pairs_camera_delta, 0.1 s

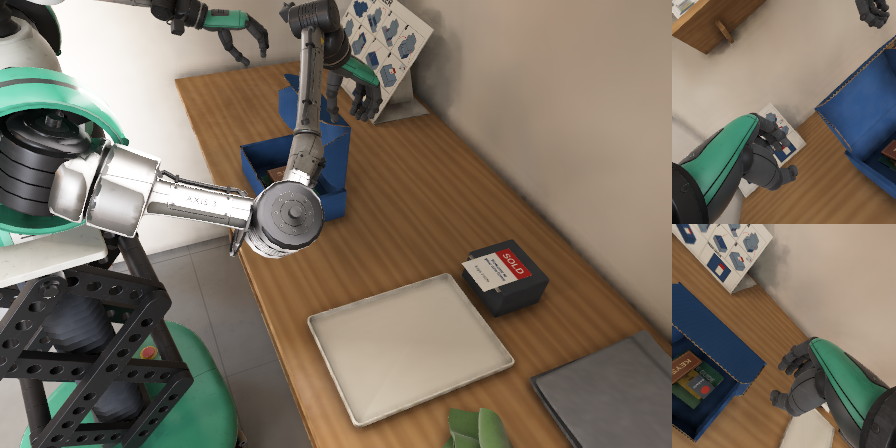R 19 -214 975, -12 75 65, 80 -31 51, 33, tips 15 23 124, 21 71 125, 4 71 125, -13 72 122, -27 73 109. L -197 -402 1211, 41 59 69, -90 40 19, 30, tips 15 -24 125, 21 -69 125, 4 -70 125, -13 -70 122, -28 -72 109. Base. Camera 1573, 5 -72 -69

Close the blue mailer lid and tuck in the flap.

R: position x=-13 y=-35 z=+36 rotation rx=+0.3 ry=+0.1 rz=-0.1 grip=+1 thumb thumb_x=+0 thumb_y=+0 thumb_z=+0 index index_x=+0 index_y=+0 index_z=+0 middle middle_x=+0 middle_y=+1 middle_z=+0 ring ring_x=+0 ring_y=+0 ring_z=+0 little little_x=+0 little_y=+0 little_z=+0 | L: position x=-12 y=-11 z=+18 rotation rx=-2.3 ry=-6.1 rz=+6.9 grip=+1 thumb thumb_x=+0 thumb_y=+0 thumb_z=+0 index index_x=+0 index_y=+0 index_z=+0 middle middle_x=+0 middle_y=+1 middle_z=+0 little little_x=+0 little_y=+0 little_z=+0 | base forward=+0 left=+0 turn_left=+0.0
